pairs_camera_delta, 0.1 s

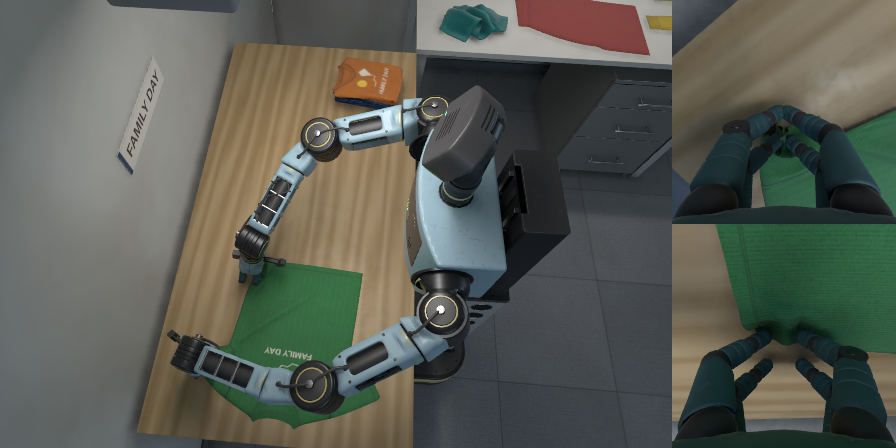R -244 135 1317, -17 41 89, -14 89 -44, 23, tips 18 -20 130, 19 20 130, -19 21 131, -19 -21 131. L -349 356 1189, -15 32 93, 63 -70 34, 0, tips 19 4 131, 19 -5 133, -19 -9 132, -19 8 131. Base. Camera 2039, 0 -44 -90

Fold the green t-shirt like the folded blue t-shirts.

R: position x=+0 y=+2 z=+4 rotation rx=+0.0 ry=-0.1 rz=+0.0 grip=+3 thumb thumb_x=+0 thumb_y=+1 thumb_z=+1 index index_x=+0 index_y=-3 index_z=+0 middle middle_x=+0 middle_y=-6 middle_z=-1 ring ring_x=+0 ring_y=+6 ring_z=-1 | L: position x=-1 y=+0 z=+0 thumb thumb_x=+0 thumb_y=-26 thumb_z=-17 index index_x=+0 index_y=+39 index_z=-31 middle middle_x=+0 middle_y=+39 middle_z=-29 ring ring_x=+0 ring_y=-37 ring_z=-28 | base forward=+0 left=+0 turn_left=+0.0
